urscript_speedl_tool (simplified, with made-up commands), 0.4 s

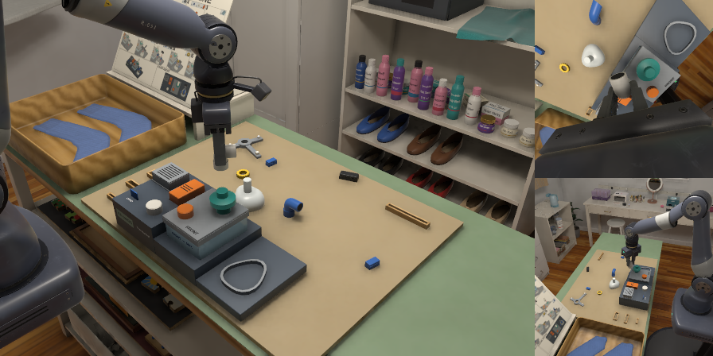R -98 519 859, 0 100 0, 9 1 -100, 25. Base. Camera 716, -1 56 83, 100 2 0

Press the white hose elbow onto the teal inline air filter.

speedl(in_tool([-0.003, 0.104, 0.005, 0.00, 0.00, -1.31]), a=5)
rq_move(255)
set_base([0.000, 0.000, 0.000])
